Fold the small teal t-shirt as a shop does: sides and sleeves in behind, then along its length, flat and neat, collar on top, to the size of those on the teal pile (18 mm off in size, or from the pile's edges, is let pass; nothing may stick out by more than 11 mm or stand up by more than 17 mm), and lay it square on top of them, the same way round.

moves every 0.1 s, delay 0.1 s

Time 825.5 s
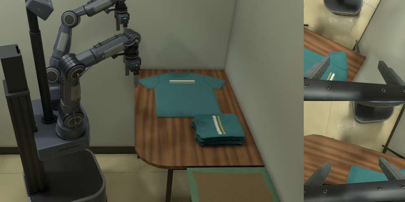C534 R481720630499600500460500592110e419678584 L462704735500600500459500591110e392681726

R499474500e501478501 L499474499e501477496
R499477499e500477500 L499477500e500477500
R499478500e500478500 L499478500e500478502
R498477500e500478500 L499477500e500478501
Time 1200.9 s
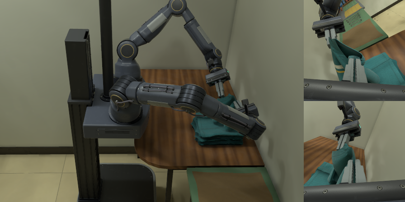C534 R604721587490513599592464514004e541674525 L591725605511547413417553518004e536646693

hold
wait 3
L498502498500498498500
R499498500499499499500 L497504496501497496500
L496505496501497495500
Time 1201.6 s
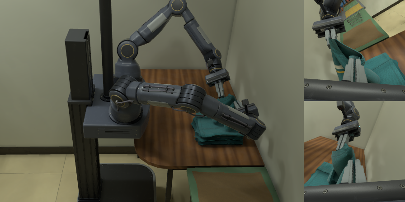C534 R604721587490513599592463514004e541674525 L591726605513547413417554517004e536647693

L496505496501497495500
R499500501500499500500 L496506496501497495500
L495506496502498496500
L495506497503499496500
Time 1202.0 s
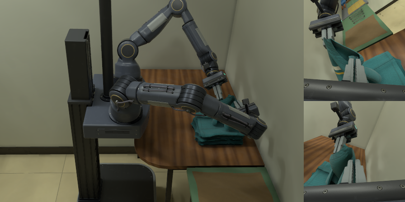C534 R604720587488514598591463516004e542674526 L589728603520547414421559514004e537648695

L494506497503499496500e502502499
R498499501 L494506497503500496500
R498499502499501500500 L493507498503502496500
R498500504498502499500 L492508499503503496500
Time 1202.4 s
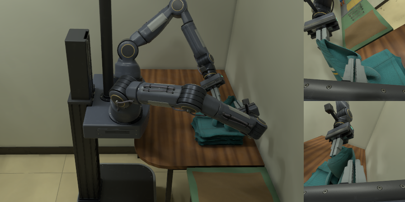C534 R604720587488514598591463516004e542675526 L587731601523550416424563517004e537649696

R498500505497502499500 L491508501503504496500
R497500507497502499500e496496497 L489508502503504496500
R497501507497503499500e496495497 L488508503504505495500
R497501507497503498500 L488509503504506495500
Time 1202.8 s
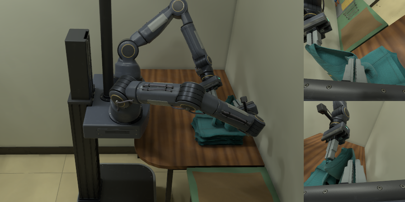C534 R603721590491518598592463515004e540672525 L584735602521552417429566523004e538650697

R497501507497503498500 L489509504503506495500
R496501508496502498500 L489510505503506495500
R496501507496501498500 L489509505503505495500
R497500505 L492505503502504497500
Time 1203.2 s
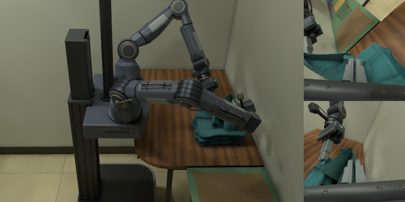C534 R603722592495523597591461514004e538668525 L580739603518554418436570532004e539652698

R498501502499500499500
hold
R499499500
hold
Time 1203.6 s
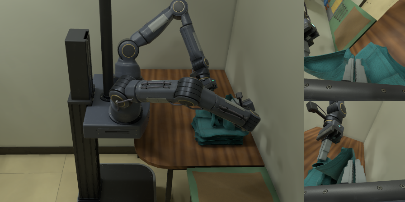C534 R602722593495524597591460514004e538667525 L578740604517555418438571535004e539652699

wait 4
L498500501
R497501504498500498500 L494504504502502498500
R495503508496500497500 L490508507503505496500
R493504510494500496500 L488510508503507494500
R493505511494500495500 L487511509503507494500
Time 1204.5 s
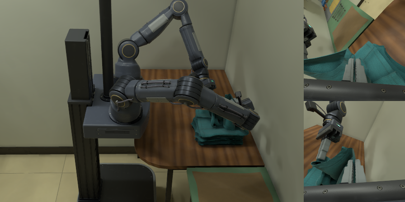C534 R602723594496527596590459515004e538666526 L577742605516556419441572538004e539652699

R493505510494500495500 L488511509503507495500
R492506508495501495500 L489510509503507495500
R491507507495501494500 L490509509503507495500
R491507507496501493500 L491509510502507495500
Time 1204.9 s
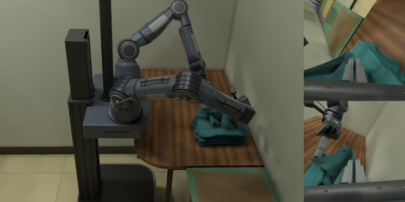C534 R599725598498535594587454519004e536661527 L572746609512558419451574546004e539654702

R490507507496501493500 L491508511502507496500
R490508507496501493500 L491508511502506496500
R490509506495500492500 L492507510502506496500
R490510506495500492500 L493508510501506496500
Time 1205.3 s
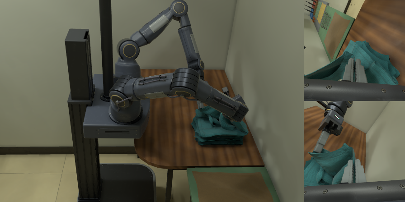C534 R596729601503541591583448521004e534658527 L569750613509560420461576552004e539655704

R491510506496500492500 L494507510501506496500
R491510506496500492500 L495506510501505496500
R491510505496500492500 L495506509501505497500
R490510503495499493500 L495505508501505497500
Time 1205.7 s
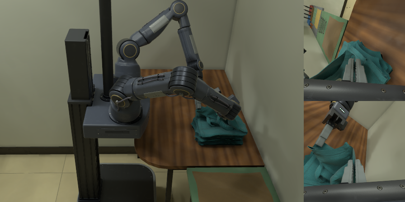C534 R592733604508546588576440524004e532656526 L567753617506560420469577556004e539657706

R490511502495497493500 L496505507501504497500
R490510501496496493500 L496504507501504497500
R493506500
hold
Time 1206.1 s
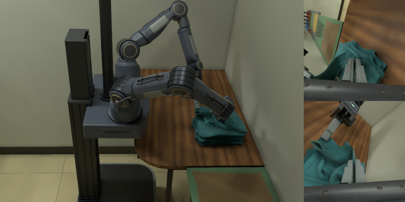C534 R589738605510551585569435531004e531656526 L566756621503561421476577559004e539658707

R498499500500500499500 L499500500
R499499500
hold
hold
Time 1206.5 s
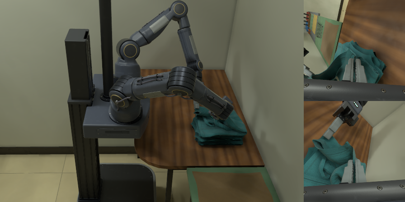C534 R588739605511552585568434532004e531656525 L566756621503561421477577559004e539658707

hold
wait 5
R495505499498498497500
R491510498497496494500
R489512496496495493500
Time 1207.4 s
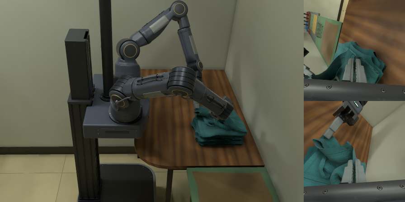C534 R588739605511552585566433533004e531656525 L566756621503561421477577559004e539658708

R489512496496494493500
R489512495496494492500
R490511495497494493500
R493507497498496496500
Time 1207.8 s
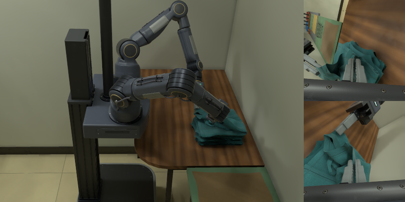C534 R583745603510556582556429542004e530657524 L566756621503561421477577559004e539658708

hold
R499500500500500499500
hold
hold
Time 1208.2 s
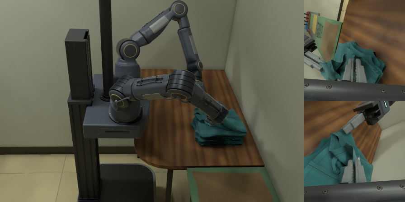C534 R582747602509557582552427545004e530658523 L566756621503561421477577559004e539658708

hold
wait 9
R496503498499498497500 L499500502500502499500
R493507495499495495500 L498501504499503499500
R492509493498494494500 L498501505500503499500
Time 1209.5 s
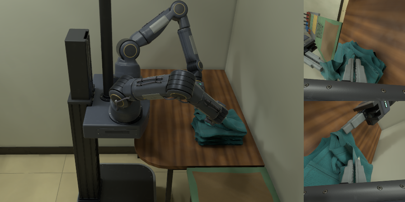C534 R582747602509557581550427546004e530658522 L566756621502561421478578559004e539658707

R493509493498494494500 L498501505500503499500
R493508492498494494500 L498501505
R493508491499494495500 L497502505500502499500
R493508490499493496500 L497501505500503499500
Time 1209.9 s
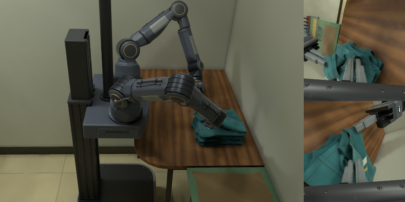C534 R579751599507559581540424552004e529660520 L565757623500561420481578560004e539658708

R494507489499492496500 L498501504500503499500
R495506488499492496500 L498502505500503498500
R495505487499492496500 L498502504
R495505489499493497500 L498502504500502499500
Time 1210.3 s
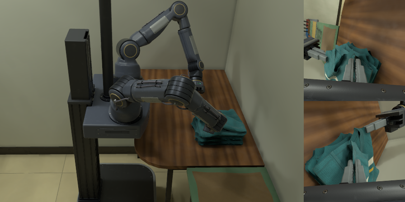C534 R576754594502560580530423556004e529662518 L565758625498561420484578560004e539659708

R496504490499494497500 L498502503501502499500
R497504492499495497500 L499502502501501498500
R498504494500495497500 L499501501
R498504495499496497500 L499501501501501499500
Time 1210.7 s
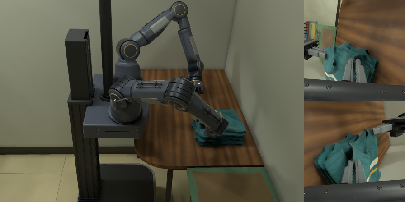C534 R575756590497561579521423560004e529664517 L565759626497561421487578561004e539659709

R498504494499496497500 L498501501501501499500
R498503495499497497500 L499501501501501499500
R498503496499497498500 L499501501501500499500
R498503497498498498500 L499501501502500499500
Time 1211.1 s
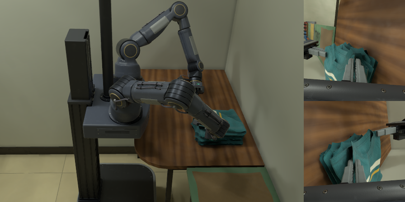C534 R574758587496562579514423562004e529665517 L564759626497562422489578562004e539659709

R499503498498498498500 L498500501502500499500
hold
R499500500
hold
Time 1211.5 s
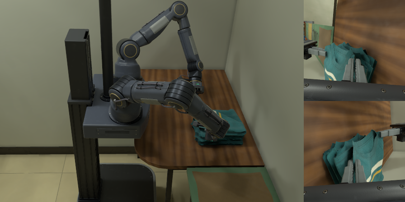C534 R574760586495563577511424564004e529665517 L564760627498564423490576564004e539658708

hold
L499500500
hold
R500496500500500501500 L500496500500500502500
R500491500501500504500 L500491501499500504500
R500488501501500506500 L501488501499500506500
R501488501501500507500 L501487501498500506500
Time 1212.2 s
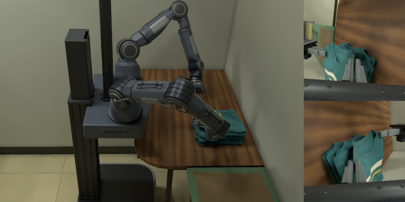C534 R574758586493563577513424563004e529664517 L565758627496563423487576563004e538657707

R501488501501501507500 L501487501498500506500
R502489500501501506500 L501487501498500506500
R502489500501500506500 L501487500498500506500
R502489500501500506500 L502488500498500506500
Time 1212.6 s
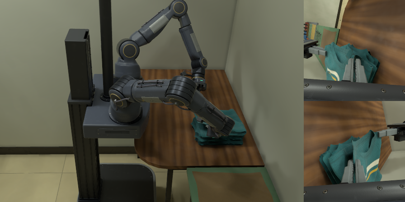C534 R575754586488561579521424562004e530663519 L565753627490561421480576561004e537654704

R502488501501501507500 L503488501498500506500
R502488501501501507500 L503487501498500506500
R503488501502501507500 L503487501498500506500
R503489500502501506500 L503488501498499506500
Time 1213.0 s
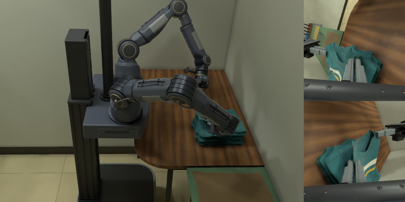C534 R576749586483558580529425560004e531662521 L567748627485558420473576560004e537652703

R503489500501501506500 L503488501498499506500
R503489500501500506500 L503488501498499506500
R502492501501500505500 L502491501499500505500
L501496500
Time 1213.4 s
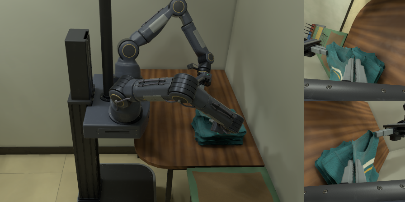C534 R578745586479554581536427558004e533662522 L568743627481555418466574558004e537651702

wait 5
R499499500
hold
hold
hold
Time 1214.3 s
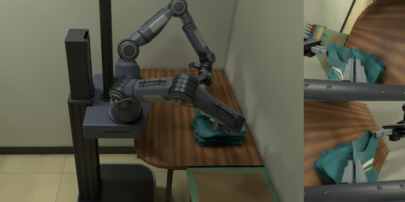C534 R579744586478553582538427558004e533662523 L569743627480554418464574557004e537651701

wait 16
R500499501500501501500 L501494501499500502500
R500498502 L503489501499499505500
R500498502500501501500 L505487501499499506500
R500497502500501501500 L505488500499499506500
R500497502500501501500 L505488500499500507500
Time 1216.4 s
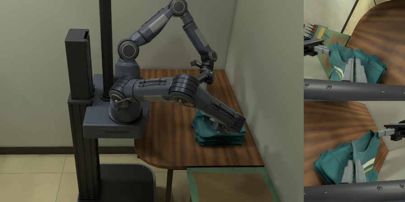C534 R579744587478553582539428557004e533662523 L570739627478552418460572557004e537651700

R500497502500501501500 L505488500499500507500
R500498502500501501500 L506488501499500507500
R500498502500501501500 L506489501499499506500
R500498501500501501500 L503493501
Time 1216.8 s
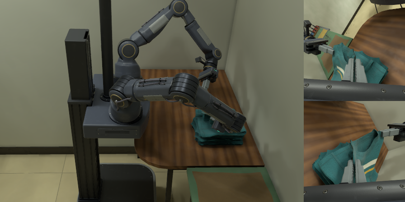C534 R579743587478552582541428556004e533662523 L573735627473549417453568556004e538651699

hold
hold
hold
R498502502500501498500 L496505499500500498500
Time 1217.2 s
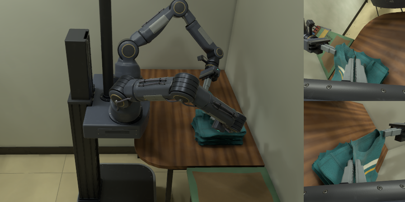C534 R580742588478552583542429556004e533662523 L574733627472548417450567555004e538651699

R496505504500502496500 L493510499501500495500
R495507504499502495500 L491513499501499492500
R495506504499501495500 L491513499501499492500
R496506503499501495500 L491513499501500492500
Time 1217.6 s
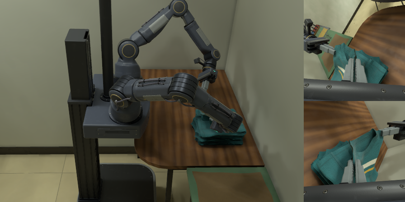C534 R579745589483554583540427556004e532661523 L572737627476550417456571555004e537651700

R497507503499501495500 L492513499502501492500
R496507502499501495500 L493512500502500492500
R496507502499500495500 L493512500501500493500
R496507501499500495500 L493513500501500493500
